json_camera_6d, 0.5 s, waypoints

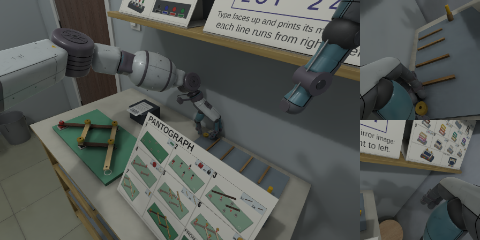R 187 -21 198, -5 82 57, 100 0 9, 119, tips 21 -14 152, 30 130 154, 6 130 155. L 123 60 924, -6 81 58, -93 -25 26, 35, tips 22 -30 153, 34 -85 155, 9 -85 154. Base. Camera 609, 6 -81 -58
{"right": {"position": [0.187, -0.021, 0.198], "rotation": [-0.069, -0.575, 0.815, 0.996, 0.004, 0.088], "gripper": 0.119, "thumb": [0.021, -0.014, 0.152], "index": [0.030, 0.130, 0.154], "middle": [0.006, 0.130, 0.155]}, "left": {"position": [0.123, 0.060, 0.924], "rotation": [-0.360, 0.522, -0.773, -0.931, -0.254, 0.262], "gripper": 0.035, "thumb": [0.022, -0.030, 0.153], "index": [0.034, -0.085, 0.155], "middle": [0.009, -0.085, 0.154]}, "base": [0.000, 0.000, 0.000]}

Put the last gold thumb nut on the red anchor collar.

{"right": {"position": [0.187, -0.021, 0.198], "rotation": [-0.069, -0.575, 0.815, 0.996, 0.005, 0.088], "gripper": 0.119, "thumb": [0.021, -0.014, 0.152], "index": [0.030, 0.130, 0.154], "middle": [0.006, 0.130, 0.155]}, "left": {"position": [0.123, 0.062, 0.926], "rotation": [-0.360, 0.523, -0.772, -0.931, -0.254, 0.262], "gripper": 0.028, "thumb": [0.022, -0.035, 0.153], "index": [0.034, -0.080, 0.155], "middle": [0.009, -0.081, 0.154]}, "base": [0.000, 0.000, 0.000]}
